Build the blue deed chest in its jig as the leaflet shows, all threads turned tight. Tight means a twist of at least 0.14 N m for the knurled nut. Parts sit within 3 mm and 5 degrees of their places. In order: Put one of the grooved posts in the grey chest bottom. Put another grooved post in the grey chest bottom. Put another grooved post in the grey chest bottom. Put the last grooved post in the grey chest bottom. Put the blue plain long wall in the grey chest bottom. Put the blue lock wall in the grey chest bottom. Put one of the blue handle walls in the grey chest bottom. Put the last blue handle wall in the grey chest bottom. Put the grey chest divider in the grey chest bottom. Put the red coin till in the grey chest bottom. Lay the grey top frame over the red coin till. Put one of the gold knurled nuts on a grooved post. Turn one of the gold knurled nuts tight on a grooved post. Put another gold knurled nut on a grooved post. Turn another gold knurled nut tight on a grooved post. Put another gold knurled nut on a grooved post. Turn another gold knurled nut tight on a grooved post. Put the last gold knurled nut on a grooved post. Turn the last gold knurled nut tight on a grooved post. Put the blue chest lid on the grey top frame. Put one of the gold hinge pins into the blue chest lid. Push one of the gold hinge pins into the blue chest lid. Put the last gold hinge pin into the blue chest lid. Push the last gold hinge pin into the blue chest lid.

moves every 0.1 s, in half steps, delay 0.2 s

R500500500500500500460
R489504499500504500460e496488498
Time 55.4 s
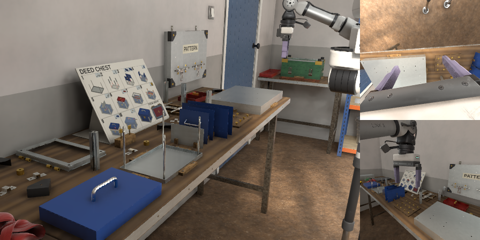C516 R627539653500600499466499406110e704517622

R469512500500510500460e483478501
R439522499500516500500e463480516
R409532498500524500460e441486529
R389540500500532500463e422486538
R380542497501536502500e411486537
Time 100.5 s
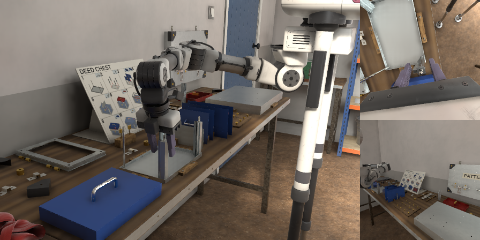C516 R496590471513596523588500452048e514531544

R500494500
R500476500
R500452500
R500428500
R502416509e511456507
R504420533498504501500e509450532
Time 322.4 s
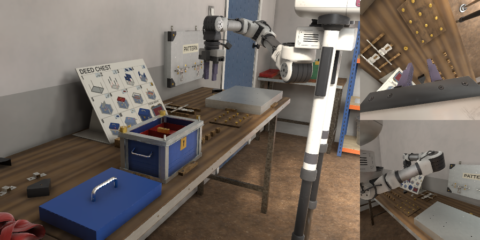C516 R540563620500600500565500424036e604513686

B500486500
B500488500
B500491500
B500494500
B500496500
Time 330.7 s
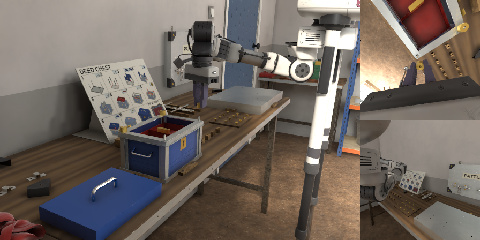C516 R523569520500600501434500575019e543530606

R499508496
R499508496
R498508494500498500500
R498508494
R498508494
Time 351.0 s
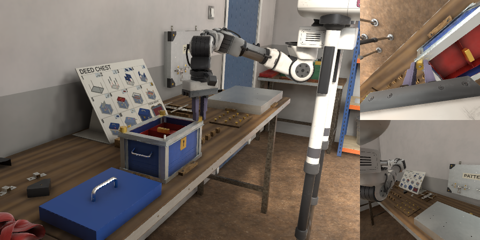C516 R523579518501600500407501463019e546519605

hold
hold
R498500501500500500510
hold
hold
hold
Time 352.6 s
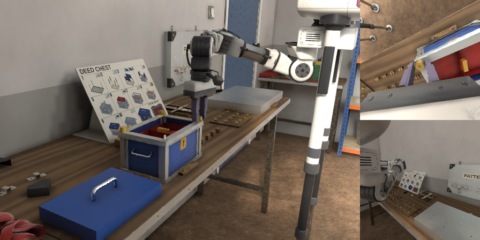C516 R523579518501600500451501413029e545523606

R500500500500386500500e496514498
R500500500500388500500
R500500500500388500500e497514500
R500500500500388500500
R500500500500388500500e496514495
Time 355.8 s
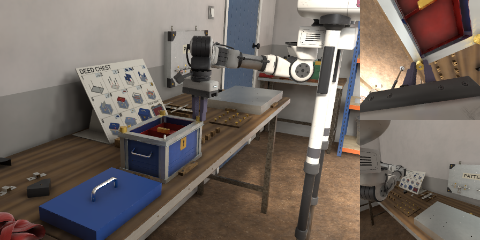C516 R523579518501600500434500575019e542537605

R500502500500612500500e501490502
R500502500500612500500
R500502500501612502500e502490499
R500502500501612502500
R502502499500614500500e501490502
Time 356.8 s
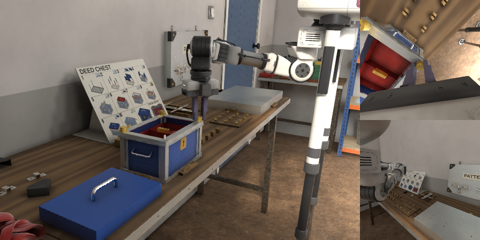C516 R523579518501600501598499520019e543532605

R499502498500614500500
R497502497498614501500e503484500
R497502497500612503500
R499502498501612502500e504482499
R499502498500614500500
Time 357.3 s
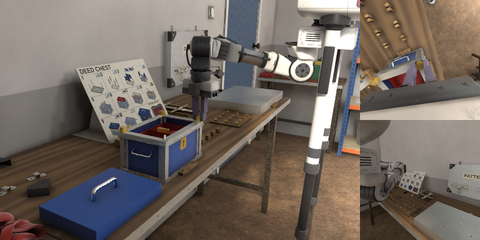C516 R523579518501600501565500424018e544529605

R500502500500614500500e504484502
R500502500500612500500
R500502500500612500500e504482499
R500502500501612502500
R500502500501612502500e507478499
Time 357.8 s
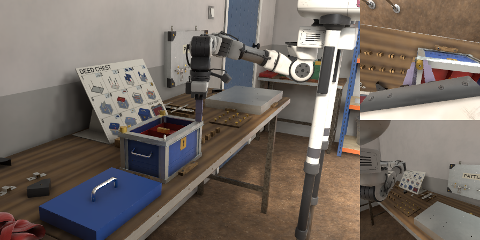C516 R523579518501600500466501406018e545524606

R499502498501612502500
R499502498501614502500
R499502498501606502500e507480496
R499502498500566500500
hold
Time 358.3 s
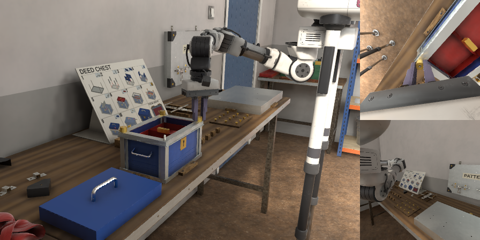C516 R523580518501600501402501481018e546519605

R499502498500504500500
hold
hold
R500500500500500500500
hold
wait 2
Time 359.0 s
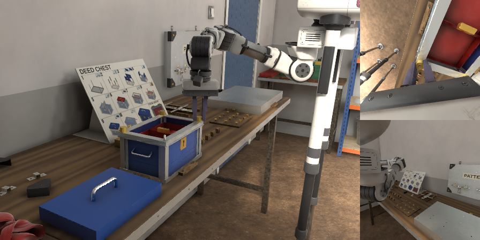C516 R523580518501600501400501492018e547518605

R500500500500500500511
hold
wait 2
R500500500500496500500
R499500498500460500500
R499502498500414500500e496514501
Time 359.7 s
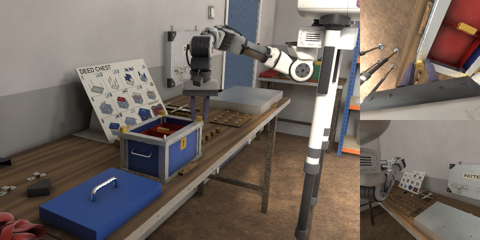C516 R523580518501600501400501492029e547518605

R499502498500390500500
R500500500500386500500
R500500500499386498500e494520502
R500500500499386498500
R500500500500386500500e496516501
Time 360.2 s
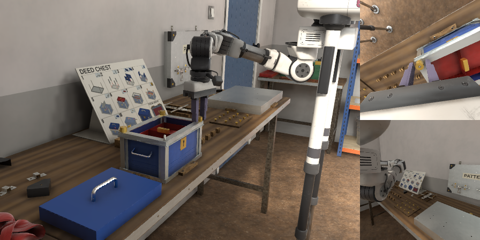C516 R523580518501600501449501414029e545524605

R500502500500386500500
R500500500500386500500e496514498
R500500500500386500500
R500498500500386500500e497512500
R500500500500386500500
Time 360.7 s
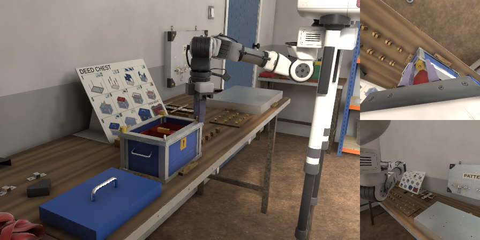C516 R523580518500600500551500414029e544528606

R500500500500386500500e497510497
R500500500502386499500
R500500500502386499500e499512498
R500502500499386498500
R500500500499386498500e498510501
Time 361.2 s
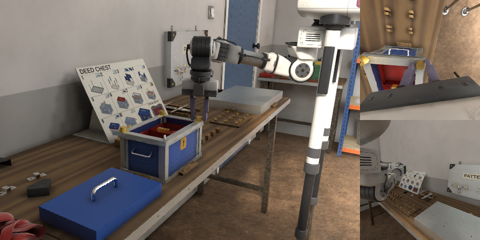C516 R523580518501600501600499503029e543532605

R500500500500386500500
R502500499500386500500e499506496
R502500499500386500500
R500500500500386500500e499508498
R500502500500388500500
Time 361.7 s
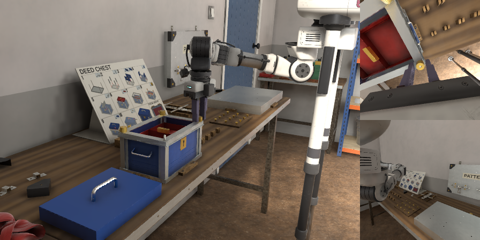C516 R523580518501600501545499589029e543535605

R500500500500424500500
R500500500500470500500
hold
hold
R500500500500500500471
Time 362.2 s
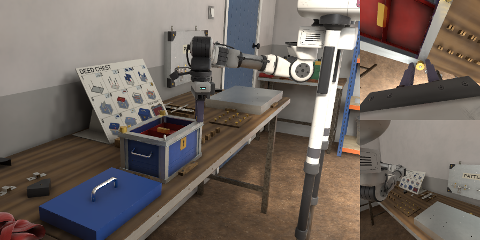C516 R523580518501600501491499600029e542536605

hold
hold
hold
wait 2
R500500500500516500500e501490502
R500500500500552500500
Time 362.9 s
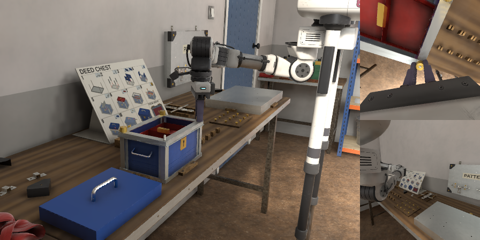C516 R523580518501600501491499600018e542536605

R500500500500582500500
R500500500500594500500e501492502
R499500498500596500500
R499500498498598501500
R499500498500598503500e501490502
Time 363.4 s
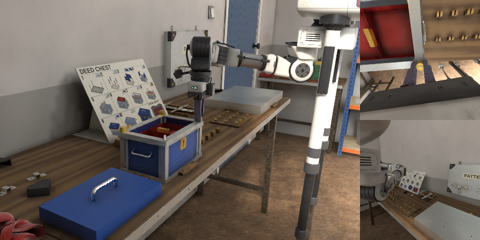C516 R523580518501600501550499586018e543534605

R499500498501596502500
R499500498500588500500e503488503
R499500498500568500500
R499500498500550500500
R499500498500542500500
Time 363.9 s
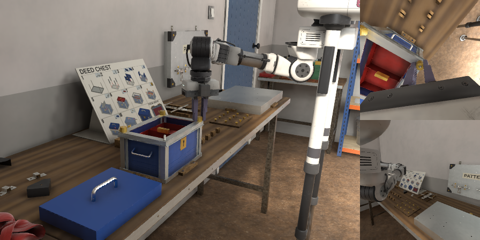C516 R523580518501600501598499518018e543532605

R499500498500540500500
R499500498500540500500e502492499
R499500498500542500500
R499500498500542500500
R499500498500540500500
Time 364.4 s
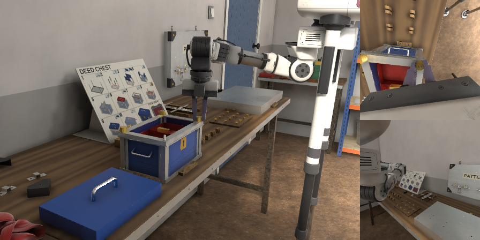C516 R523580518501600500598499478018e543531606

R499500498500540500500e502492499
R499500498500542500500
R499500498500542500500
R499500498500540500500
R499500498501542502500e503492500
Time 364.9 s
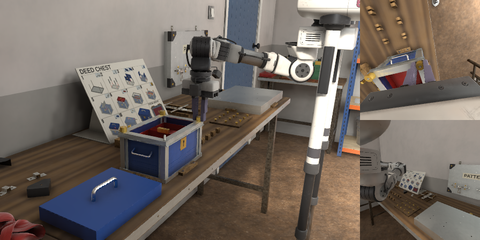C516 R523580518501600500582499443018e543530606

R499500498501538502500
R500500500500490500500
hold
hold
hold
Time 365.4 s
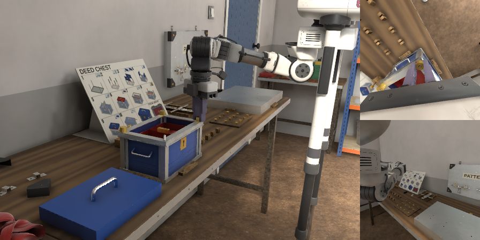C516 R523580518501600501572500430018e543530605

hold
hold
R500500500500500500500
R500500500500506500500
R500500500500512500500
R500500500500510500500
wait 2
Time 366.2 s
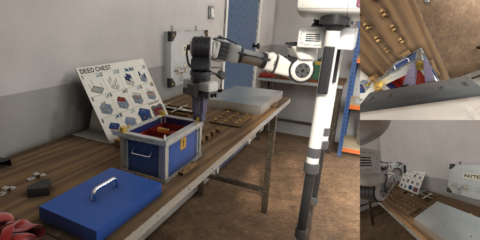C516 R523580518501600501569500428018e543530605

R500500500500502500518
hold
hold
hold
hold
hold
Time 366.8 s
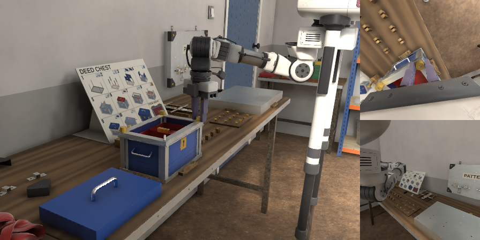C516 R523580518501600501569500427036e543530605

R500490500
R500474500
R503466513500498500500
R506466537500494500500
R509474569500488500500e502482570
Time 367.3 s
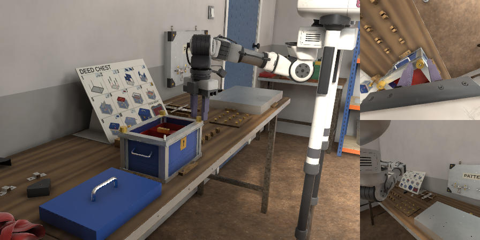C516 R523576518501600501569500427036e544528606

R513484599500482500500e505486601
R517492619500478500500e512496622
R520500628500476497500e520506628
R519504631500474497500e527512624
R519506631502476499500e536516622
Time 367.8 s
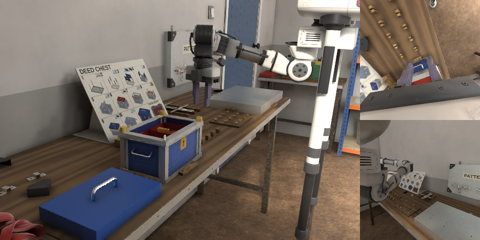C516 R526571542500600500579500438036e546526633

R519508631500476500500e546520621
R519510631500476500500e555524616
R518508632502476499500e568514613
R519508633502476499500e584492607
R521508632502474499500e591500604
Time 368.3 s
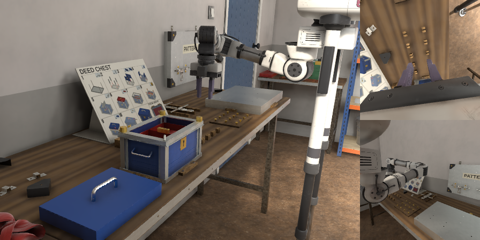C516 R531573577500600500591500458036e560531666

R521508629502474499500e590522594
R518510629500476500500e603508583
R519510631502476499500e612496576
R519508631502476499500e607514564
R518508629502476499500e609510554
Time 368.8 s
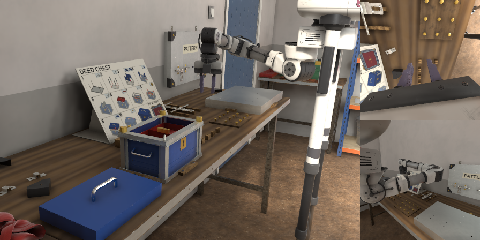C516 R536576613500600500598500480036e587531691

R519508631502476499500e612496542
R521506629501476502500e607506533
R520508628501476502500e597514525
R518508629502476499500e595494516
R519508631502476499500e583494508
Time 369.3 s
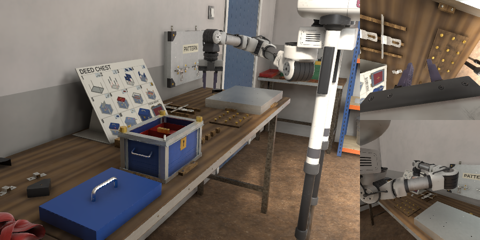C516 R542578648500600500600500503036e616535702

R519508631502476499500e569514507
R518508629500476500500e559522505
R518508629500474500500e549520503
R521508629503474500500e540516500
R520508628503476500500e531514500
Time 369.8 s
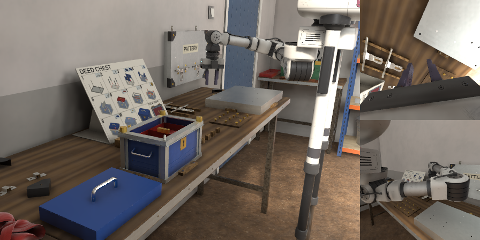C516 R546580683501600499597500525036e635537703

R518510629502476499500e518514500
R518510629502476499500e506510500
R518510629500476500500e500504500
R518512629500476500500e488508502
R517518628503476500500e483508501
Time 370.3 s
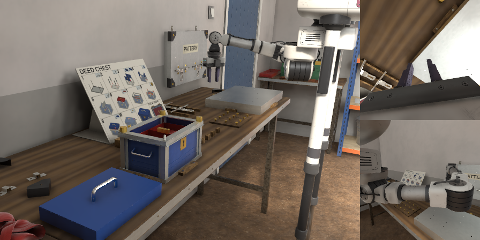C516 R552582719501600500589499546036e639540703

R516530623503476500500e473506502
R514540609502478499500
R511550587500482500500
R505554559501488502500
R501546528503494500500
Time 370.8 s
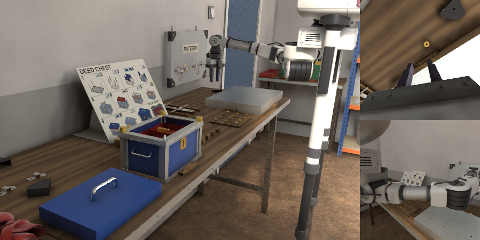C516 R557590751501600499577500564036e632544704

R495530507
R496512501
hold
hold
hold
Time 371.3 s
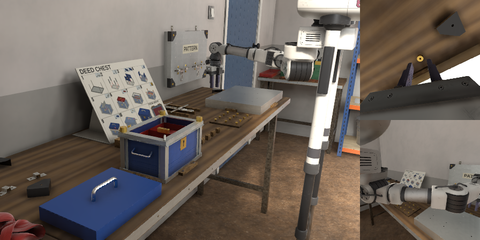C516 R557598757501600500575499567036e630548704

R502514496498500501500
R503532495
R503546497500500503500
R500550497e510520499
R499544498500500500500
R500528500
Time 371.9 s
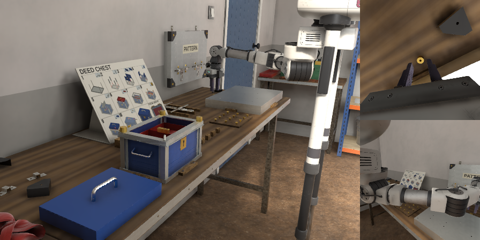C516 R558606756499600499575501567036e632552704

R500514500
hold
hold
hold
R500500500500500500464
hold
